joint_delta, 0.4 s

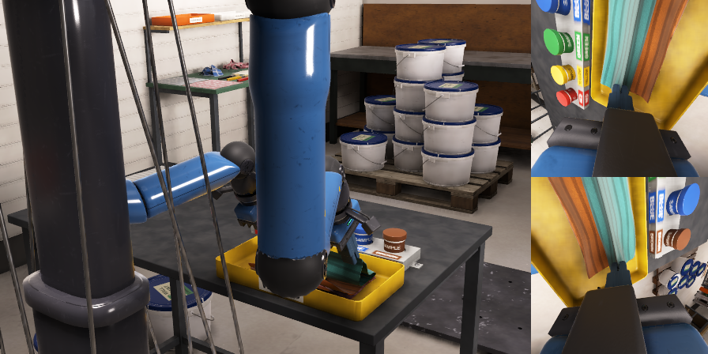R joints -24 -10 112 -11 -76 -66, 450 -97 930, 46 0 -89, 89 -1 46, 2. L joints -23 -10 112 -11 -76 -67, 450 101 931, 46 0 -89, -89 0 -46, 2. Torso joints 800. Base. Camera -634 -705 1485, 76 57 -30, 59 -80 -3

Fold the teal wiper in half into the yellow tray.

R460440496448601562499 L462439495447607564499 B500500500
